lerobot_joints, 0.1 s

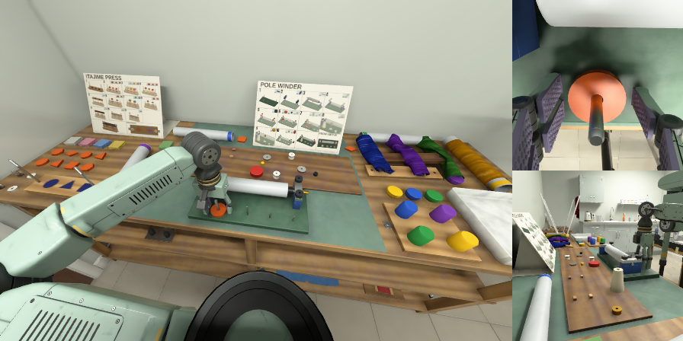R joints -90 95 80 132 80 94 143, 548 139 40, 1 0 -100, -10 -99 0, 64. Torso joints 619. Base. Head 2 45. Camera 237 3 531, 71 2 -71, 3 -100 0
{"j1.pos": -90.2, "j2.pos": 95.1, "j3.pos": 80.1, "j4.pos": 132.3, "j5.pos": 79.8, "j6.pos": 93.5, "j7.pos": 143.1, "grip.pos": 53, "t1.pos": 618.8, "forward.pos": 0.0, "left.pos": 0.0, "turn_left.pos": 0.0, "pan.pos": 1.8, "tilt.pos": 45.0}

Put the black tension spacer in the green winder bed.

{"j1.pos": -90.2, "j2.pos": 95.5, "j3.pos": 79.2, "j4.pos": 132.1, "j5.pos": 78.9, "j6.pos": 93.9, "j7.pos": 143.1, "grip.pos": 53, "t1.pos": 618.9, "forward.pos": 0.0, "left.pos": 0.1, "turn_left.pos": 0.0, "pan.pos": 1.8, "tilt.pos": 45.0}
